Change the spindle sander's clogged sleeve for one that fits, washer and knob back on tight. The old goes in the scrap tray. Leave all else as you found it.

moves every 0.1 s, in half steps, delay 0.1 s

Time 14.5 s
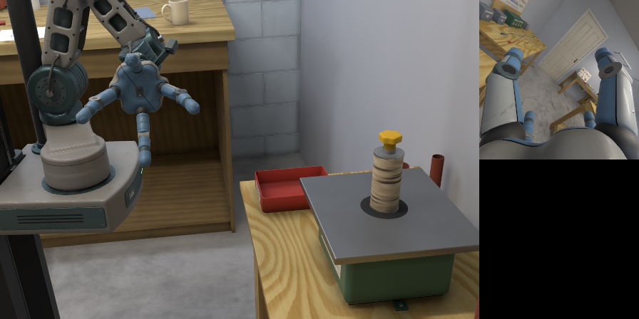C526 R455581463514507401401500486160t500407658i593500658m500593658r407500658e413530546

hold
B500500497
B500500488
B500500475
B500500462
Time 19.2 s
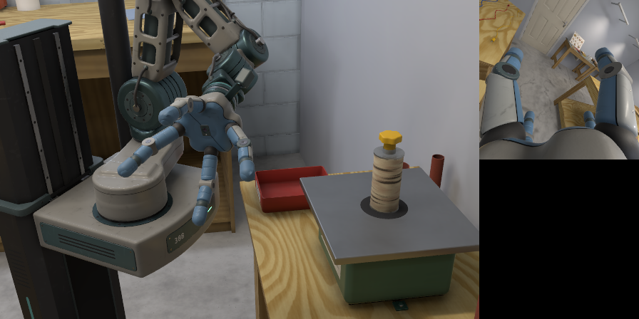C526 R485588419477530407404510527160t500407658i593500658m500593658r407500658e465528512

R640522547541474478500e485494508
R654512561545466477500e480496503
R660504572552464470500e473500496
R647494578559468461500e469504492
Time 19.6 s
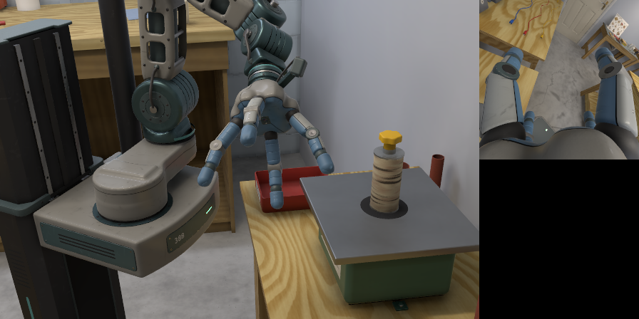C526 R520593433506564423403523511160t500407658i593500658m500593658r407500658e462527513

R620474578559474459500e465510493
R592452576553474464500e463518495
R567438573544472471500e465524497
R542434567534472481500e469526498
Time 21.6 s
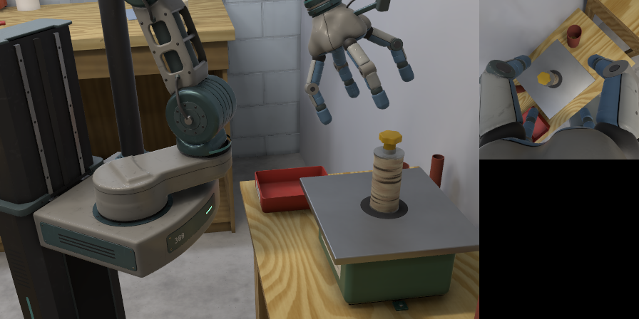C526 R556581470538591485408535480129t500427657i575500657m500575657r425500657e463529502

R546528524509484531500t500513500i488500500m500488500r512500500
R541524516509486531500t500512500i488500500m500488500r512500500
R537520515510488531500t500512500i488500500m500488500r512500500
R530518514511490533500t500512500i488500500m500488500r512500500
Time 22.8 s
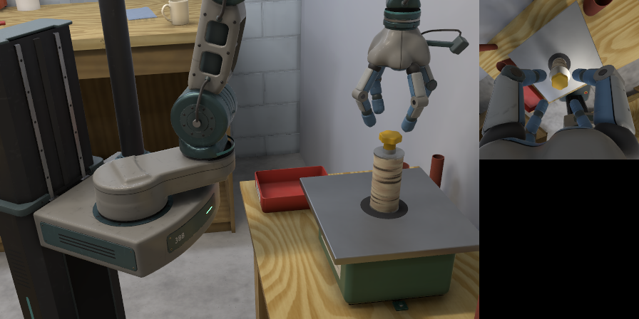C526 R568592477500600500405500468073t500454657i546500657m500546657r454500657e497529491

hold
hold
R500512498t500504500i495500500m500495500r505500500
R499526496
R498536498502500500500t500504500i495500500m500495500r505500500
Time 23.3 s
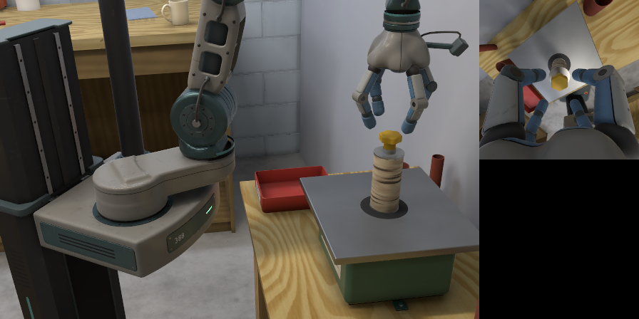C526 R568594477500600500405500468067t500457657i543500657m500543657r457500657e497529491

R500536498t500504500i495500500m500495500r505500500
R500530500t500504500i495500500m500495500r505500500
R500522500t500504500i495500500m500495500r505500500
R498512500t500504500i495500500m500495500r505500500
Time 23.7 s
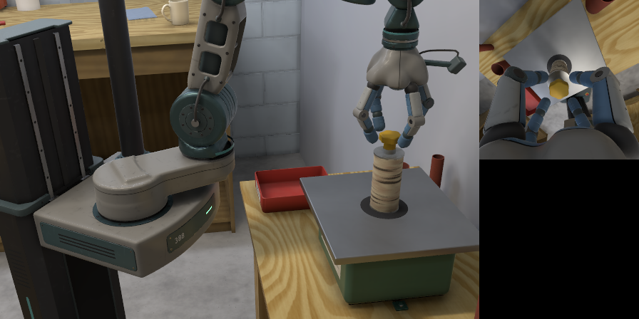C526 R568601477500600501405500468057t500461657i537500657m500537657r463500657e497529491

Rt500504500i495500500m500495500r505500500
Rt500504500i495500500m500495500r505500500
Rt500504500i495500500m500495500r505500500
Rt500504500i495500500m500495500r505500500
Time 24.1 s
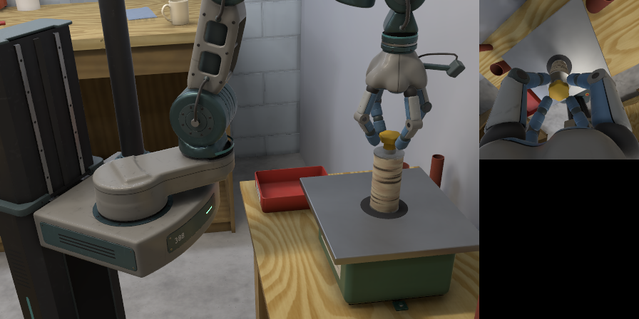C526 R568601476500600501405500468044t500467657i531500657m500530657r469500657e497529491

Rt500504500i495500500m500495500r505500500
Rt500504500i495500500m500495500r505500500
Rt500504500i501500500m500499500r499500500
Rt500504501i501500500m500501500r499500500
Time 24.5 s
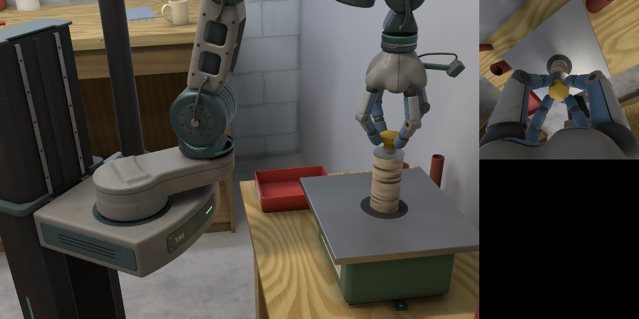C526 R568601476500600500405500468038t500471657i529500658m500528658r471500658e497529491

Rt500504499i491500497m500491497r509500497
R500500500500494500500t500512494i477500490m500476489r524500490
R500500500500466500500t500521489i465500481m500464480r535500481
R500500500500432500500t500523487i464500478m500463477r536500478
R500500500500408500500t500522488
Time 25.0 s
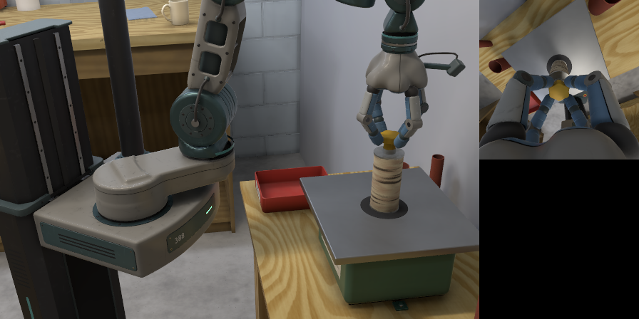C526 R568601477500600500416500445034t500474656i526500657m500526657r474500657e497529490

R500500500500398500500
R500500500500394498500t500521489
R500498500500392498500
R500498500500390500500
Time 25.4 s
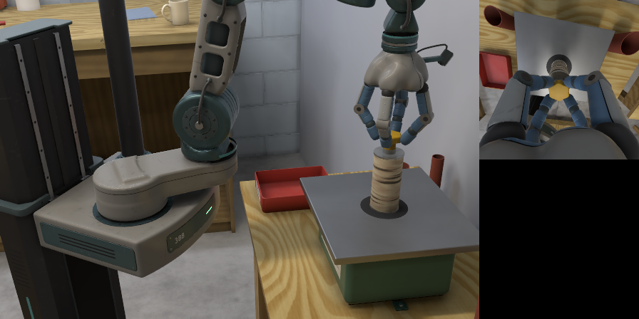C526 R568601477500600500478500402034t500474656i526500657m500526657r474500657e496529488

R500500500500390500500
R500500500502392500500
R500498498502392500500e501500490
R500498500500392500500
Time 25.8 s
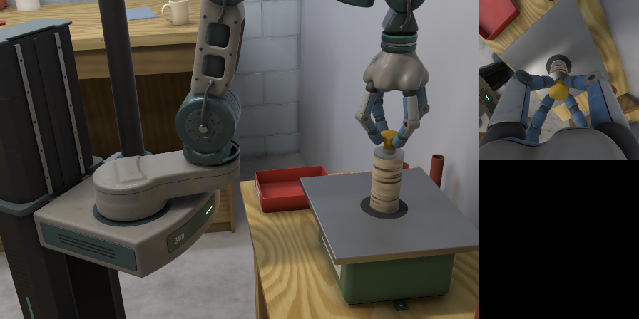C526 R568601476500600500547500412034t500474656i526500657m500526657r474500657e496528485

R500498500500392500500
R500500500500392500500
R500500500500392500500
R500498500500392500500
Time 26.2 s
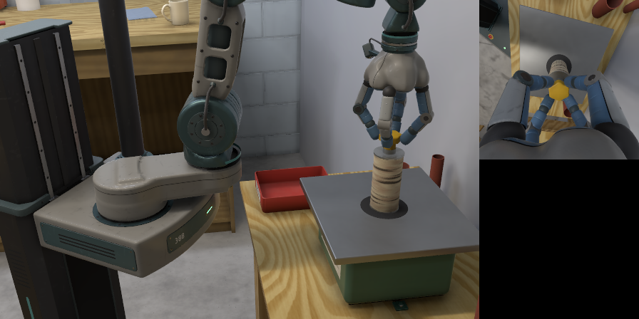C526 R568601477500600500596500473034t500474656i526500657m500526657r474500657e496528482

R500498500500392500500
R500500500500392500500
R500498500500392500500
R500498500500392500500
